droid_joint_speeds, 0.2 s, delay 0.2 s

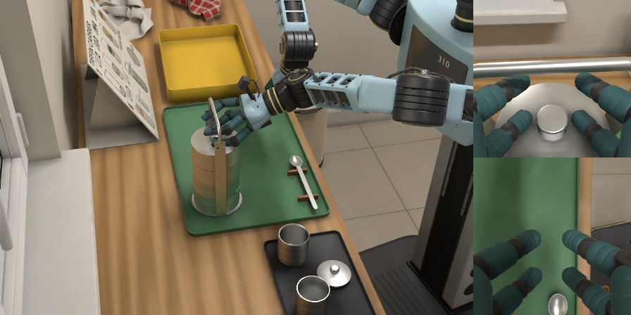R joints 116 53 -116 128 -84 98 82, 356 -247 139, -7 -35 -93, -98 20 0, 16, tips 19 -16 131, 19 16 131, -19 16 131, -19 -17 132. L joints 113 1 -118 90 39 -54 -165, 606 -113 221, 86 -27 -43, -29 -96 1, 35, tips 19 26 131, 19 -26 131, -19 -25 131, -19 25 131. Torso joints 632. Base. Camera 1036 994 1151, -31 -70 -65, -91 40 0

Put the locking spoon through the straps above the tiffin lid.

[0.00, 0.00, 0.00, 0.00, 0.00, 0.00, 0.00, 0.86, 0.000, 0.000, 0.000, 0.000, 0.000, 0.000, 0.000, 0.000, 0.000, 0.000, 0.000, 0.000, 0.14, 0.17, 0.04, 0.54, -0.06, -0.28, 0.20, 0.68, 0.000, 0.000, 0.000, 0.000, 0.000, 0.000, 0.000, 0.000, 0.000, 0.000, 0.000, 0.000, 0.000, 0.000, 0.000, 0.00]
